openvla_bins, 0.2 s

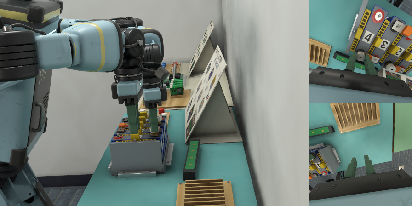R -49 59 1200, 9 97 24, -9 25 -96, 24. L -1 68 1435, 8 96 26, -9 -25 96, 25. Base. Camera 572, -9 -96 -26

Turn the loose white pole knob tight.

128 128 128 128 128 128 56 128 128 128 134 200 148 32 128 128 128
